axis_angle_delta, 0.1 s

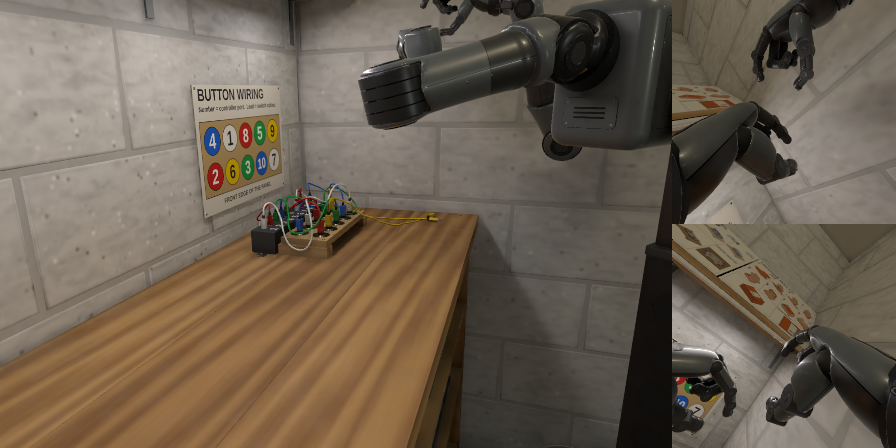R 532 59 1402, 68 46 -57, 47 33 82, 43, tips 17 6 119, 27 87 120, 6 44 75, -13 40 67. L 538 123 1292, 71 -41 -57, -49 29 -82, 13, tips 17 -26 123, 25 -67 125, 6 -43 74, -13 -40 66. Base. Camera -442 959 1226, 82 -50 -27, -53 -85 -2

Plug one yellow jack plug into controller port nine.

right position: 0.0 0.0 0.0; gripper: 4.3; thumb: 0.0 0.0 0.0; index: 0.0 0.0 -0.1; middle: 0.0 0.0 0.0; ring: 0.0 0.0 0.0
left position: 0.0 0.0 0.0; gripper: 4.6; thumb: -0.1 2.5 0.1; index: 0.3 -2.7 0.1; middle: 0.0 0.0 0.0; ring: 0.0 0.0 0.0
base: 0.0 0.0 0.0
